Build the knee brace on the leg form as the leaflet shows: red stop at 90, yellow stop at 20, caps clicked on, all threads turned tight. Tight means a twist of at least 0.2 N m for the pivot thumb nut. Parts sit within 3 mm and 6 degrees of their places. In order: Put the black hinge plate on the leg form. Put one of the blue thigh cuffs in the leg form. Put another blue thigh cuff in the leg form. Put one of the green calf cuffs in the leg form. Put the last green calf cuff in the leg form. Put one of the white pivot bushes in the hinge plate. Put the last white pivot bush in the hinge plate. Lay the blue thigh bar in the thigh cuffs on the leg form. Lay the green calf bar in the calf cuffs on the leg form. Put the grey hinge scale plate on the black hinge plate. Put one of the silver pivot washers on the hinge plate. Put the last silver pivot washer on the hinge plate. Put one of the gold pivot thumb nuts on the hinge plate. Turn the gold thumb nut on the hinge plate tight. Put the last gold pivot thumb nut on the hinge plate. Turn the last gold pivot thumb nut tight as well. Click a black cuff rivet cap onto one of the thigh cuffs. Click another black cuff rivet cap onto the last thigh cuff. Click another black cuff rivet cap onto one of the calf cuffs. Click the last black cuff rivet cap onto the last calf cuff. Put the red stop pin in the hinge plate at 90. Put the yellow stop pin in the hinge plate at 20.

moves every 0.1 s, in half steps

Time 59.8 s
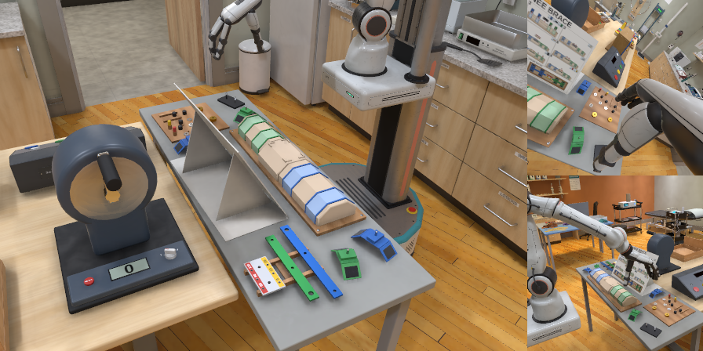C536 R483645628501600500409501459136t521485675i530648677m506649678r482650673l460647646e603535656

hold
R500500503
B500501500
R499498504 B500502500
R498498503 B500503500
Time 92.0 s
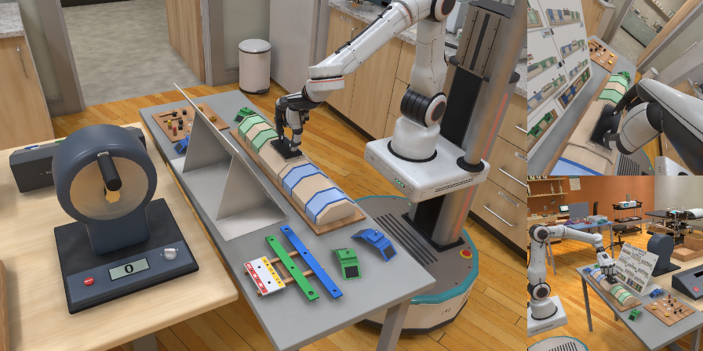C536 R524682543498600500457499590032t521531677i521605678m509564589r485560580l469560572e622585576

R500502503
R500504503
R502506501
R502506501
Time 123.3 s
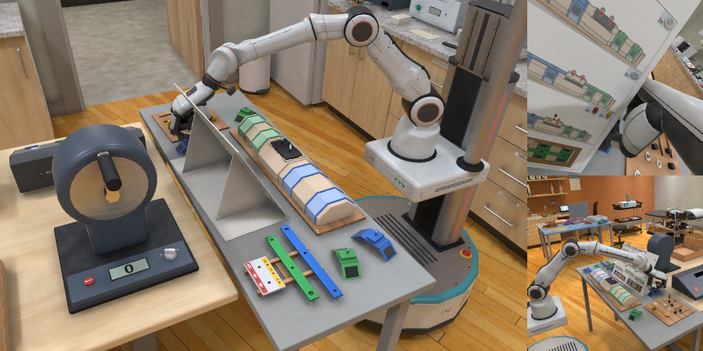C536 R446700570501600500405501470000t525552654i526580655m509561602r486557590l470556582e575608587

R498480506t500503499i500497500m500500496r500501496l501501497
R497476510t500503501i500498502m500501505r500500505l500499504
R497482510i500497502
R498490506t500503501i500496501
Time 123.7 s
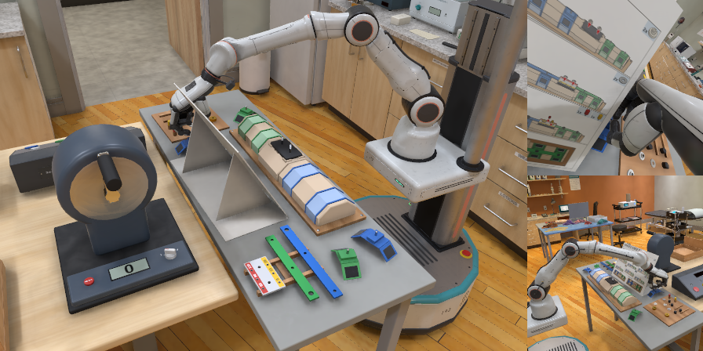C536 R445696572501600499405501470000t525555654i526577657m509561604r486557593l470555583e576607588

Rt499504500
R502498501t499500500i500499499
Rt500502499i501496498m500500499r500500498l501500499
Ri501496498m500500496r500500496l501501497
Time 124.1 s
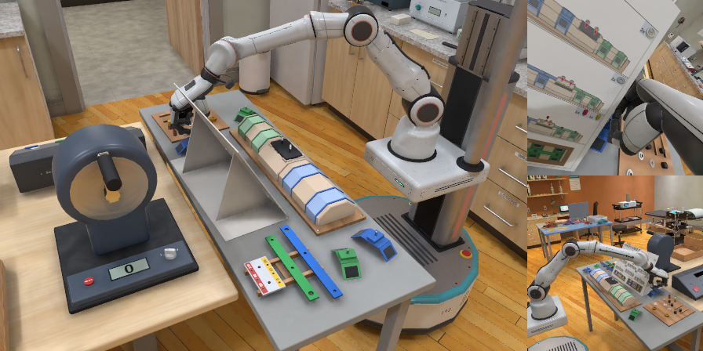C536 R445696572501600499405501470000t524557654i527575657m509562604r486557593l470555584e575608588

Rt501504498i501494498m500500495r500500496l501501496
Rt500502499i500498499m500500495r500500496l501501496
Ri500498499m500500496r500501496l500501497
Rt500501499i500499499r500500498
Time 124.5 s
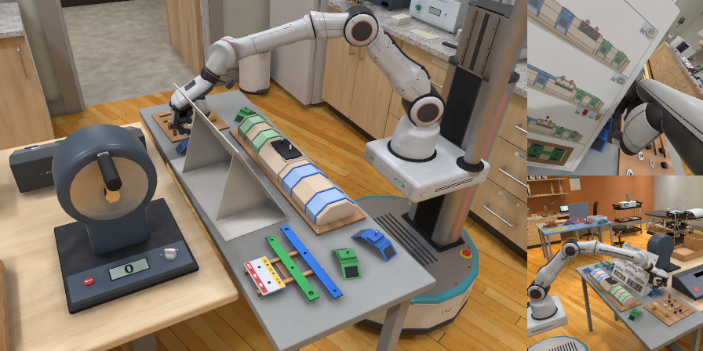C536 R445696572501600500405501470000t524557654i527574657m509562598r486557588l470557579e575608588

Rt500497500i499504500m499500502r500500502l500499502
Rt500493500i499510500m499498505r499501505l501498504
Rt500492500i499510500m500498505r499501505l500499506
Rm500500503r500500503l500500503
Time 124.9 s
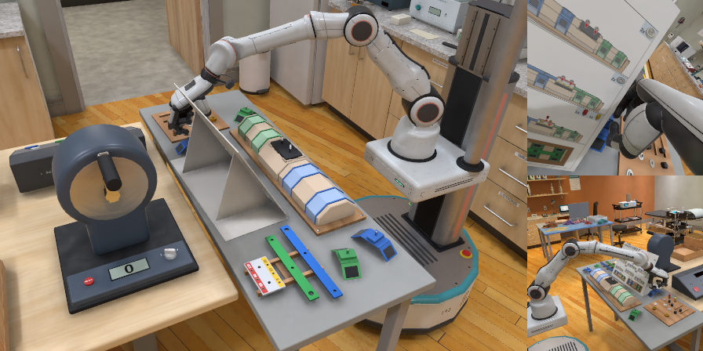C536 R445696572501600500405501470001t524549654i526584657m509560603r486558593l470555584e575608588

Rt500498500m500501502r500499502l500500502
Rm500501502
Rm500501502
R504498498
R505498493
R507500490
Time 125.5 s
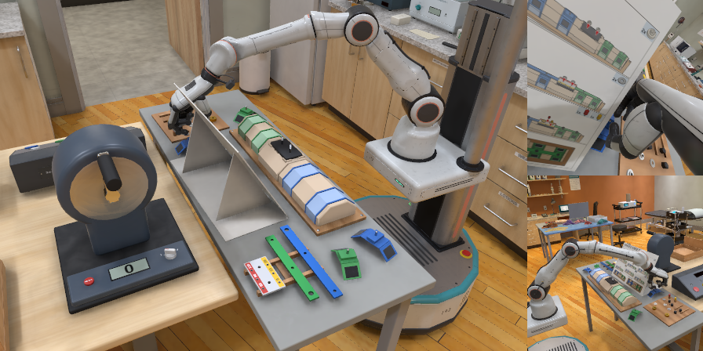C536 R445696572501600499405501470004t524548654i525585657m509562605r486557594l469555585e576607588

R506504492
R505506493
R503508495
R502508497
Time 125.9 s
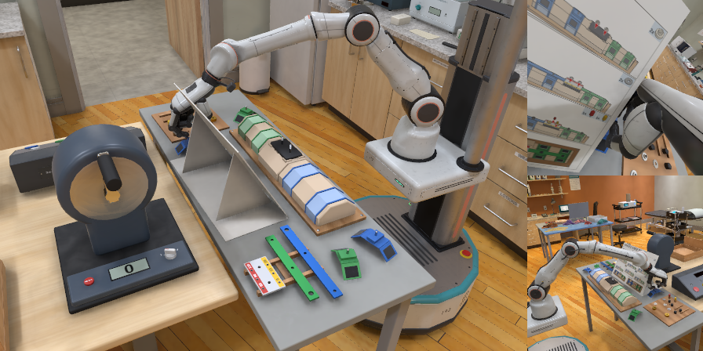C536 R446697570501600500405501470004t524548654i525585657m509562605r486557594l469555585e576607587

R503508500
R503506500
R503502500500502500500
R500500500
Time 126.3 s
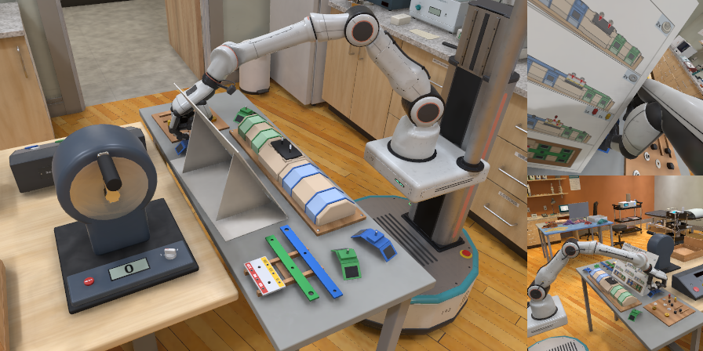C536 R446699570501600500404501470004t524548654i525585657m509562605r486557594l469555585e576607587

R500500500500500500500
R502502501
hold
R503500500
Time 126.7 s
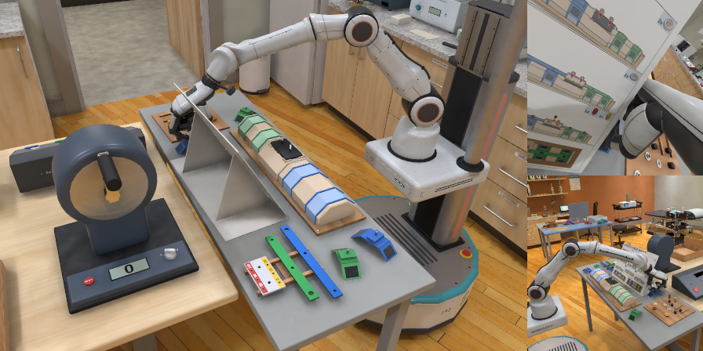C536 R446700570502600500404501471004t524548654i525585657m509562605r486557594l469555585e575608587

R503500500
R503502500
hold
R502498501
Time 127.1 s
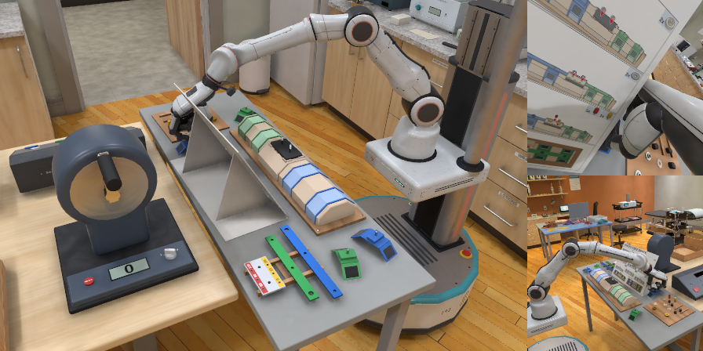C536 R446700570501600500404501471004t524548654i526585656m509562605r486557594l469555585e575608587

hold
Ri499500500
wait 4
Rt500503500i500498500
Rt500505500i500496500
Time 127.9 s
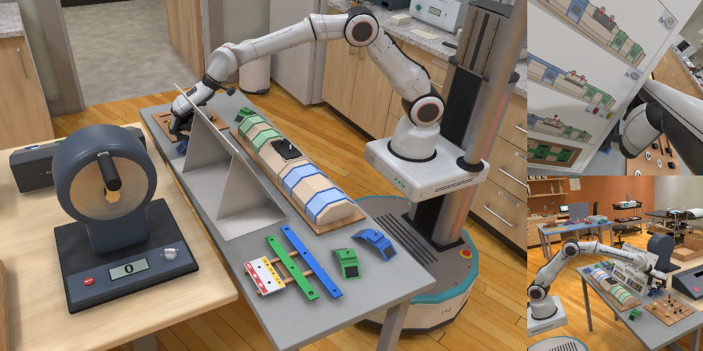C536 R446700570502600500404501471002t524550654i525585657m509562605r486557594l469555585e575608587

Ri500496500
Rt500499500i500495500
Ri501494500
hold
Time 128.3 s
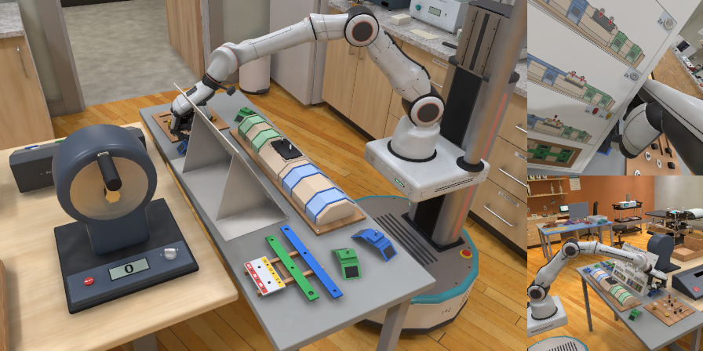C536 R446700570501600499404501471001t524548655i526580657m509562605r486557594l469555585e576608587

Ri501494500
Ri500499499
R503500500t501505498i500497498m500500499r500501499l501500499
Rt501507497i500496497m500500495r500500496l501501496
